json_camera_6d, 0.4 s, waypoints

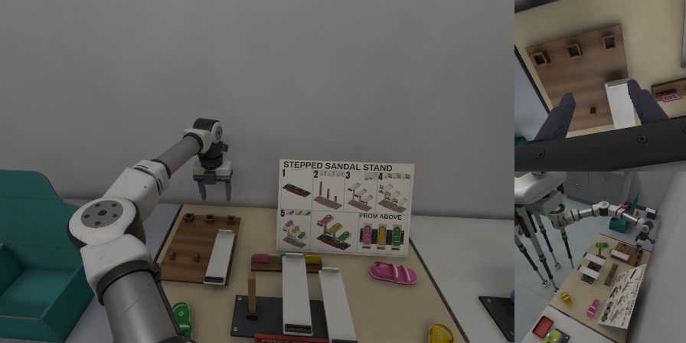R -131 78 784, 1 83 55, 100 3 -7, 69. Base. Camera 672, 0 -83 -56
{"arm": {"position": [-0.131, 0.078, 0.784], "rotation": [0.076, -0.550, 0.832, 0.997, 0.032, -0.070], "gripper": 0.069}, "base": [0.000, 0.000, 0.000]}

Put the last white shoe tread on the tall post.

{"arm": {"position": [-0.131, 0.078, 0.783], "rotation": [0.076, -0.550, 0.831, 0.997, 0.032, -0.070], "gripper": 0.069}, "base": [-0.054, -0.022, -0.001]}
